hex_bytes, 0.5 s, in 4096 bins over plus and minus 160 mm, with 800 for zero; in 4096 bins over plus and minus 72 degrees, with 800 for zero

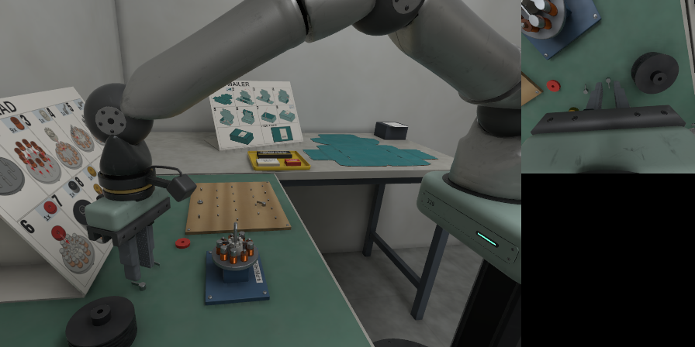R -169 289 358, 0 100 0, -29 0 -96, 20. Base. Camera 1133, 1 35 94, 100 -4 0

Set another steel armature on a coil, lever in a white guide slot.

8018119197FF800897D0E800800800
